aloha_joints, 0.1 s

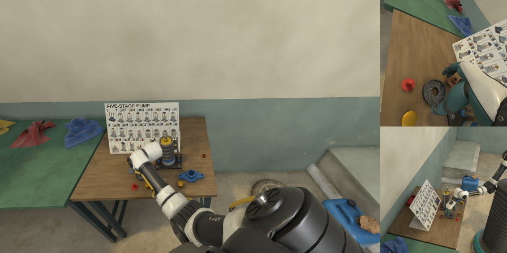R joints 25 -2 73 7 -62 -16, 578 -186 51, 0 0 -100, 97 25 0, 81, tips 15 -1 125, 23 95 125, 7 96 125, -10 41 65, -21 39 59. Torso joints 444. Base. Head -42 41. Camera 56 -59 756, 57 -50 -65, -67 -75 0
[0.428, -0.038, 1.274, 0.129, -1.078, -0.279, 0.85, 0.015, -0.001, 0.125, 0.023, 0.095, 0.125, 0.007, 0.096, 0.125, -0.010, 0.041, 0.065, -0.021, 0.039, 0.059, 0.444, 0.000, 0.000, 0.000, -0.728, 0.709]

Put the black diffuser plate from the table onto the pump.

[0.429, -0.036, 1.227, 0.134, -1.033, -0.286, 0.87, 0.015, -0.002, 0.125, 0.023, 0.096, 0.125, 0.006, 0.097, 0.125, -0.010, 0.041, 0.066, -0.021, 0.039, 0.060, 0.444, 0.000, 0.000, 0.000, -0.727, 0.709]
